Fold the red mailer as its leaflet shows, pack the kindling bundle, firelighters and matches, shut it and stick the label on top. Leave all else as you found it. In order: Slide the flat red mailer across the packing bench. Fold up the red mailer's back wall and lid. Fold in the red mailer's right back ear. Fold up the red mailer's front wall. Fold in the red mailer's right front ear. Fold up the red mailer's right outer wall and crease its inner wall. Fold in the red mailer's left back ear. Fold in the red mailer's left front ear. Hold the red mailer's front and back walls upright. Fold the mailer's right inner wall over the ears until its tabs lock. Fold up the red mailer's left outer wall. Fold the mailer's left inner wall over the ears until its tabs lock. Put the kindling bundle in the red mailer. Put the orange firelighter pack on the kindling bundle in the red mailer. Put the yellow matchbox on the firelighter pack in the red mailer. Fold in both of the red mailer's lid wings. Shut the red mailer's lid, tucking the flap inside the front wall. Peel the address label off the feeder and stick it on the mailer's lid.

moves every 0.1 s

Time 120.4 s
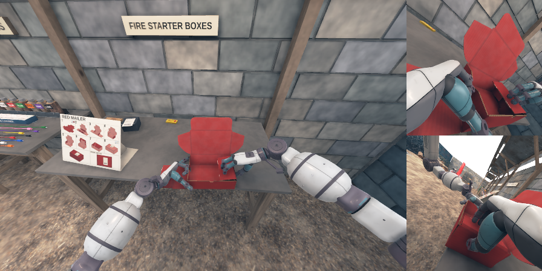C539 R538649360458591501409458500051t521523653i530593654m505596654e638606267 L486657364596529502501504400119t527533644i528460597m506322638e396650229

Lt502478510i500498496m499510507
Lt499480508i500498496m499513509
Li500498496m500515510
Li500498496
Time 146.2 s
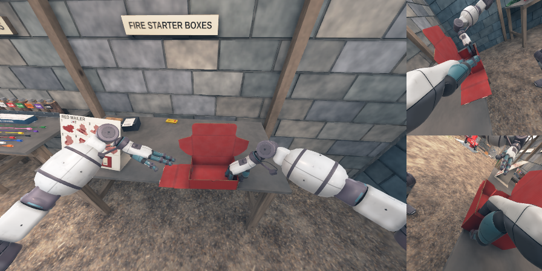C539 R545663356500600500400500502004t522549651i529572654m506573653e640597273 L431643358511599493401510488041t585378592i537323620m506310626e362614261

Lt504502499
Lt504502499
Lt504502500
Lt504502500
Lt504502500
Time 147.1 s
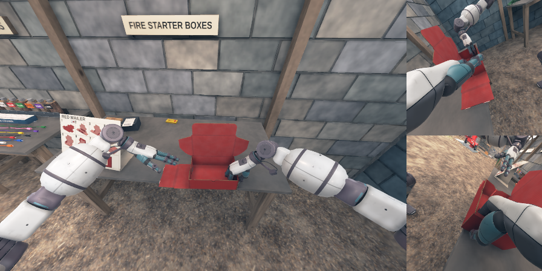C539 R545663356500600500400500502004t522549651i529572654m506573653e640597273 L439643359511599494401510487046t595383590i538323620m506310626e365616263

L559498505502498500500t503503500
L560498505503498500500t502504500
L558499505503498500500t502505502
L555502505t501505503
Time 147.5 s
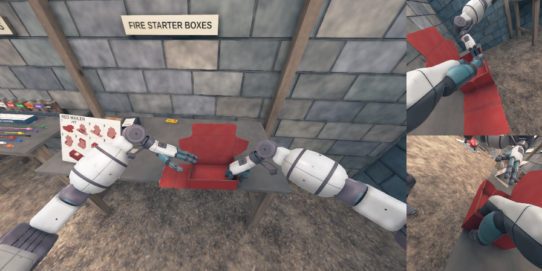C539 R545663356500600500400500502004t522549651i529572654m506573653e640597273 L461642361510599497402510484049t597386590i538323620m506310626e376622271

L552503506502499500500t500505503
L549505507502500500500t500505503
L547505507t500505502
L546506507501501500500t499506502
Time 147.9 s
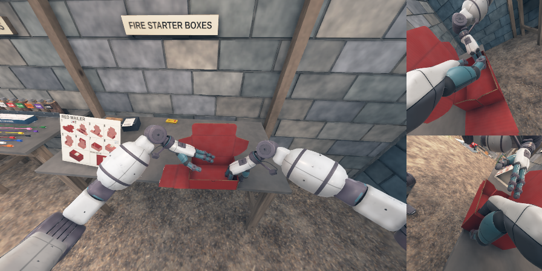C539 R545663356500600500400500502004t522549651i529572654m506573653e640597273 L483644364509600498402509484055t597392594i538323620m506310626e389627280

L545506507502501501500t499505502
L545506508502501501500t495503501
L544506508t492500500
L541506507501501500500t491498500
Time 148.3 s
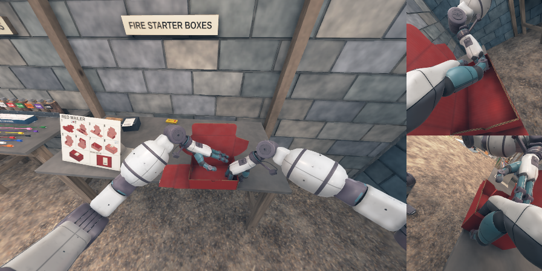C539 R545663356500600500400500502004t522549651i529572654m506573653e640597273 L504647368508600500401508485060t592397596i538323620m506310626e403629288

L534505505501501501500t491497498
L520502503t492497498
Lt493498497
Lt494498498
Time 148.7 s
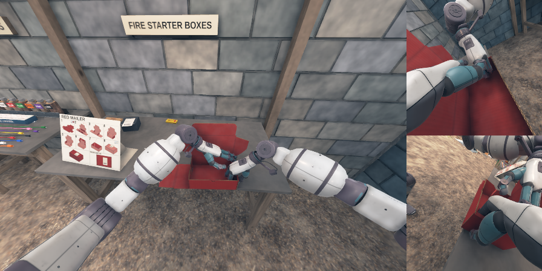C539 R545663356500600500400500502004t522549651i529572654m506573653e640597273 L514648370506600500401506486057t582394593i538323620m506310626e410629292

Lt495498498
Lt495499498
hold
L500502500t497499499
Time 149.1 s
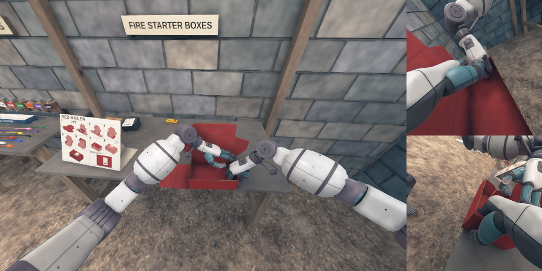C539 R545663356500600500400500502004t522549651i529572654m506573653e640597273 L513648370507600500401507486055t576392591i538323620m506310626e410629292

L501512500t497499499
L502522500t497499499
L503526499t498499498
L502525500t499498495
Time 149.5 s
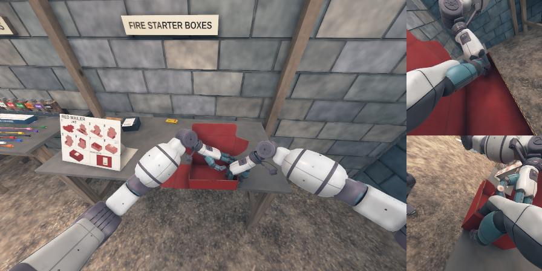C539 R545663356500600500400500502004t522549651i529572654m506573653e640597273 L514655370508600501401508486056t573391590i538322618m507307622e411631290

L500527499t499498494m499502502
L500530499t499498495i500504505
L500534499t499499497i500508510m498507510
L499536499t499500499i500510513m498511515
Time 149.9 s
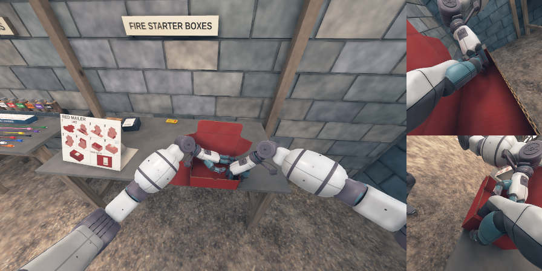C539 R545663357500600500400500502004t521548651i529572654m506573653e640597274 L515660371515599502402515487061t572389584i538314608m507300612e411635286

L498539499i501510513m497510515
L498542499i502510514m496510515
R499500501500499500500 L498546498i503510514m495509515
L498547498i504509514m494509516
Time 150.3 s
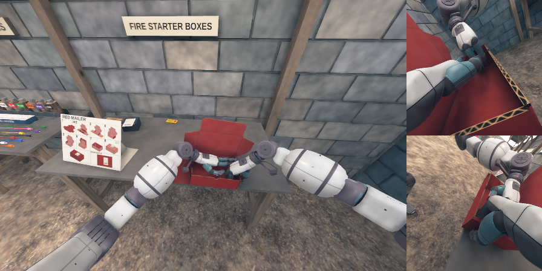C539 R545663357500600500400500502004t521547651i528571654m506573653e640597274 L516667372524597505404524487067t571389583i538310600m507293598e411638282

L498542497i505509514m493508516
L500535497i505509515m492507516
Li506508515m491507516
Lt499501501i507508515m490507516
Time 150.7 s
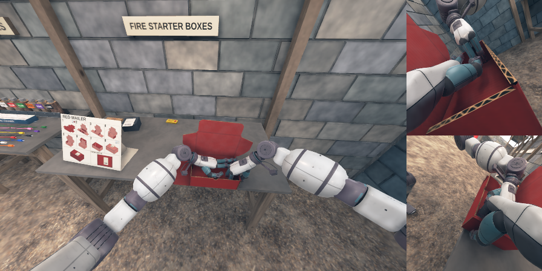C539 R546663357500600500400500502004t521548651i528571654m506573653e641597274 L515671372526597505404526487071t571389583i539306592m507289585e411639280

Lt499501502i507508515m489506516
Rt503525489i501483493m501496498 Lt499501502i508508515m489506516
Rt502522491i501484494m501497499 Lt499501502m488506516
R499501501t502519493i501487495m500498499 Lt498501502i509508515m489506517
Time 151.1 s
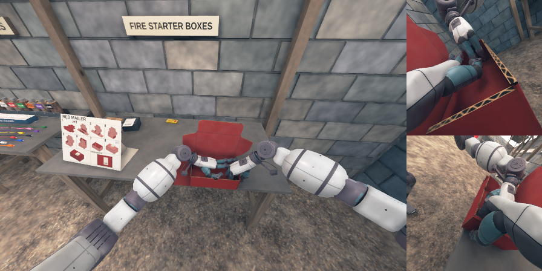C539 R546663357500600500400500502004t521548651i530572654m506573653e641597274 L515672372524597505404525487074t570391586i540305587m506287580e411639280

R499503501t501516495i500489496m500499500 Li509508515m490506517
R499506501t501514495i500490496 Lt498501501i509508515m491506517
R499508501t501513496i500491497 Li510508515m492506517
R499510501t501512496i500492497m500499500 Lt499501500m493505517
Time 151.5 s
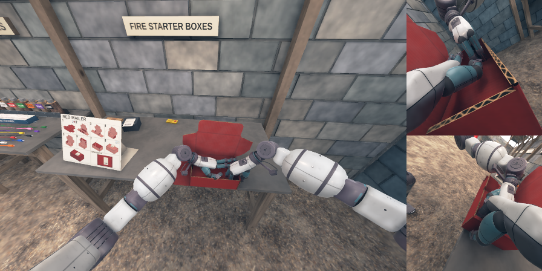C539 R545663357500600501400500502005t521547652i530571654m506573653e641598274 L515672372523597505404524487076t568392587i540304585m505287578e411639281

R499512501i499493498m500501500 Lt499501500
R500513501t501511496i499493497m500499499 Li509508515m494505517
Lt499501500i508507515m495505517
R501513501i500494498 Lm497505517
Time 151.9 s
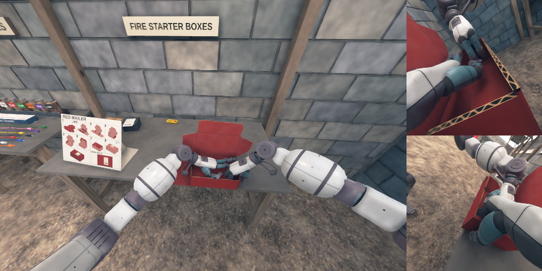C539 R545664357499600500400499502006t521545652i530570653m506572653e640598274 L515673372523597504404523486077t567393587i542304583m505286575e412639281

Lt499501499i506507515m498505517
Li504507515m498505517
Rt502512497 Lt499500499i502506515m499504517
Li501506515m499505517
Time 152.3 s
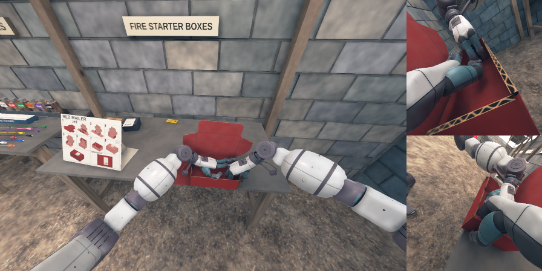C539 R545664357499600500400499502006t521544652i530569653m506572652e640598274 L515673372523597504404523486078t566393586i542304582m506286575e412639281

Lt502499501i499506515
L506518497t503499502i499506515m499505518
R501511501 L506507497t504499502i498506515m499505518
R501509500 L505496497m500505518
